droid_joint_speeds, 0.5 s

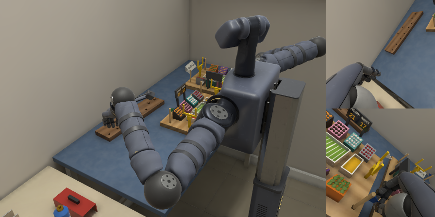R joints 72 132 -101 118 112 -26 -32, 244 -564 130, 4 0 -100, 100 -1 4, 0, tips 16 41 124, 24 54 125, 8 51 125, -10 43 55, -22 42 51. L joints 113 95 -86 130 101 -75 8, 380 329 322, 0 0 -100, -87 50 0, 96, tips 15 9 124, 21 -103 125, 4 -103 125, -12 -104 122, -27 -99 105. Torso joints 751. Base. Camera -245 1009 976, 46 -71 -53, -85 -52 -3

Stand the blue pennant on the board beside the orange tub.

[0.02, 0.02, -0.04, 0.02, -0.02, 0.07, -0.03, 1.00, 0.000, 0.000, 0.000, 0.000, 0.000, 0.000, 0.000, 0.000, 0.000, 0.000, 0.000, 0.000, 0.000, 0.000, 0.000, 0.00, 0.00, 0.00, 0.00, 0.00, 0.00, 0.00, 0.00, 0.000, 0.000, 0.000, 0.000, 0.000, 0.000, 0.000, 0.000, 0.000, 0.000, 0.000, 0.000, 0.000, 0.000, 0.000, 0.000, 0.000, 0.000, 0.000]
